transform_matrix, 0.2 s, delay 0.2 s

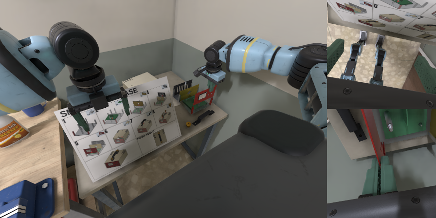R 491 -556 142, 0 -20 -98, 100 0 0, 2. L 431 -31 267, 0 0 -100, 0 -100 0, 110. Base. Camera 120 -42 566, 61 -36 -70, -51 -86 0
right matrix: -0.005 1.000 -0.003 0.491 0.980 0.005 -0.198 -0.556 -0.198 -0.004 -0.980 0.142; gripper: 0.002
left matrix: 1.000 0.001 0.000 0.431 0.001 -1.000 0.000 -0.031 0.000 0.000 -1.000 0.267; gripper: 0.110
base: 0.000 0.000 0.000

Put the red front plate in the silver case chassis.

right matrix: -0.013 1.000 -0.002 0.491 0.980 0.012 -0.198 -0.555 -0.198 -0.005 -0.980 0.125; gripper: 0.000
